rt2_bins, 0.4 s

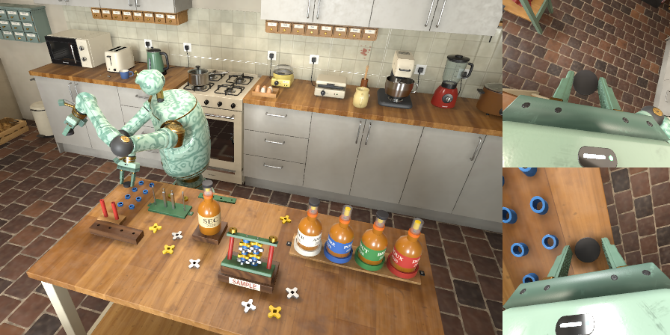R 372 161 17, 26 30 -92, 77 -64 1, 56. L 582 119 351, 57 -31 -76, -47 -88 1, 44. Base. Camera 317 1801 1106, -32 -78 -54, -93 37 2

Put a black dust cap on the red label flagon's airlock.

0 127 128 132 128 128 128 175 128 128 128 128 128 128 175 128 128 128
